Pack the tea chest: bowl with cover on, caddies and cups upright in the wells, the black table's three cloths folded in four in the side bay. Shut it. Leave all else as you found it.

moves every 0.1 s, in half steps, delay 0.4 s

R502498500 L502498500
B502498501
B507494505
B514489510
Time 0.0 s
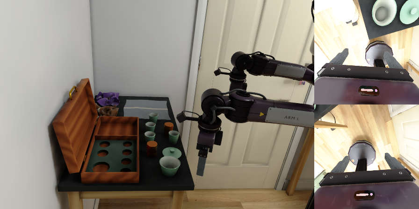C525 R587610494500600500531500595110e677566497 L540622408500600500531500595110e629568390

B522483514
B529477518
B535472522
R500502504 B540468526
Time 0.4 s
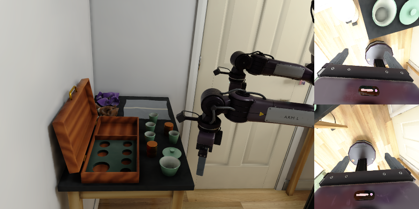C525 R585610494500600500530500595110e675566499 L539621408500600500530500595110e628568391

B545465529
B549462531
B551460533
B553459534
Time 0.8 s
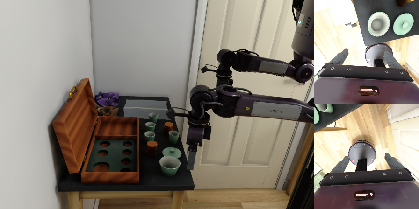C525 R572610505500600500525500597110e663566512 L531621416500600500525500597110e622568402

B554459535
B554458535
B553459534
B551461533
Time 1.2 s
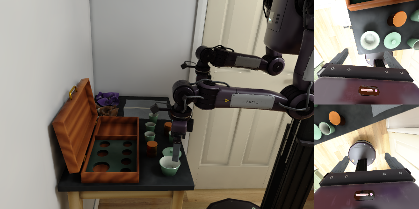C525 R550610518500600500515500599110e641566534 L518622426500600500515500599110e610568420

B547463531
B543466528
B538470524
B532475521
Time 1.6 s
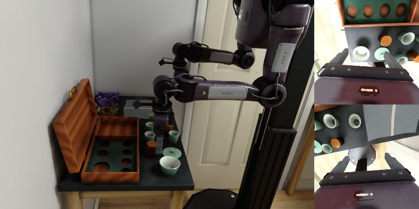C525 R525610530500600500504500600110e614566556 L503621435500600500505500600110e595568439

B526479517
B519484513
B512490508
B505496503
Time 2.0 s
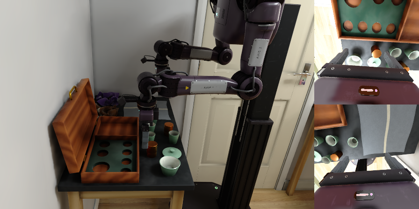C525 R505610538501600500496500600110e590566571 L490621442500600500496500600110e582568454

hold
hold
hold
hold
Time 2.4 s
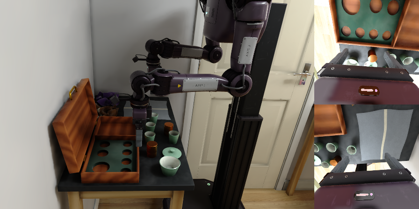C525 R496610541501600500493500600110e579566578 L485621444500600500493500600110e575568460

hold
hold
hold
hold
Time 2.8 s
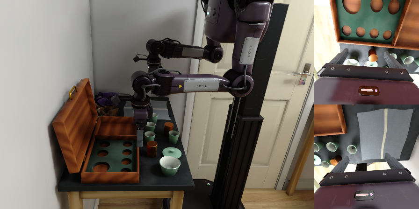C525 R497610540500600500493500600110e578566578 L486621443500600500493500600110e575568460

E499501
E487508
E469519
E456526
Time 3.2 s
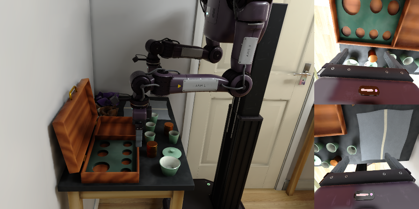C525 R496610540500600500493500600110e578566578 L485622443500600500493500600110e574568460

E462522
hold
hold
hold
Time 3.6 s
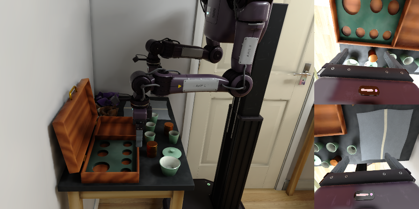C525 R497610540500600500493500600110e578566578 L485622443500600500493500600110e574568460

hold
hold
hold
L510500497
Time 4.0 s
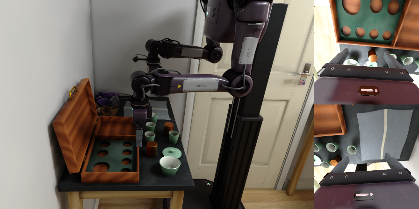C525 R497610540500600500493500600110e578566578 L485621443500600500493500600110e574568460

L523502490500500500497
L539506483
L554510476500500500494
L566512468
L570512467500500500495
L573512465
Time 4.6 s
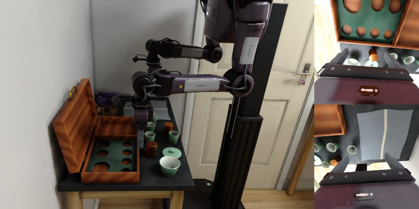C525 R496610540500600500493500600110e578566578 L487622442500600500493500600110e576568461

L571514465
L564520470
L550526477
L529528488
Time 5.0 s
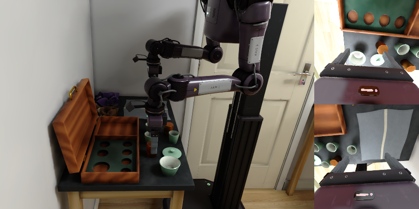C525 R497610540500600500493500600110e578566578 L501624436500600500493500600102e586566465

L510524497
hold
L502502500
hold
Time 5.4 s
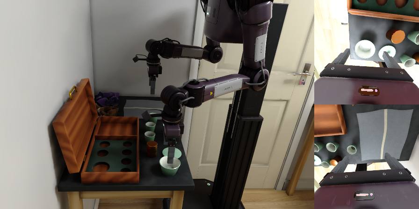C525 R497610540500600500493500600110e578566578 L513628430500600500493500600102e593564471

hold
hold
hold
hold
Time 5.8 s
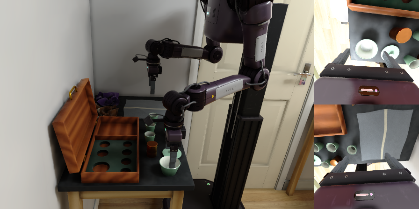C525 R496610540500600500493500600110e578566578 L515632428500600500493500600102e594564471

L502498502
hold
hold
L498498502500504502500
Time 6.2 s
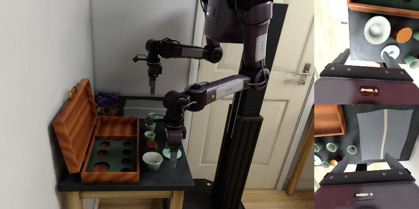C525 R497610540500600500493500600110e578566578 L515632428500600500493500600102e594564471

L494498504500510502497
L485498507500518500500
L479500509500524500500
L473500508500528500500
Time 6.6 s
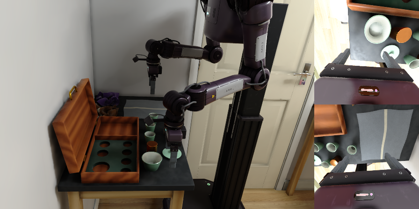C525 R497610540500600500493500600110e578566578 L515632429500600500493500600102e594564471

L471498510500532500500
L471498512500534500500
L471498512500532502496
L471500510500532502500
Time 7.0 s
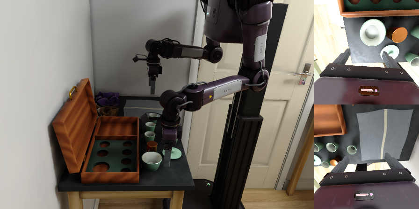C525 R497610540500600500493500600110e578566578 L511632430500600500508500600099e592565469

L471500510500532500500
L475500510500530500500
L481502509500526500500
L490510505500516500500
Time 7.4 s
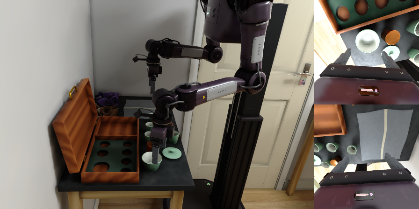C525 R497610540500600500493500600110e578566578 L505632432500600500533500595095e588566466

L494516504
hold
L502502500
hold
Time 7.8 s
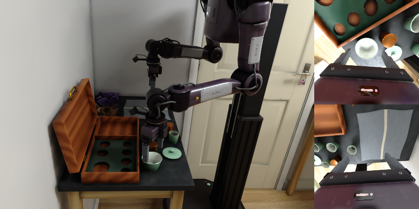C525 R497610540500600500493500600110e578566578 L499633434500600500552500585095e584567463

hold
L502502502
L502506502
L502514502
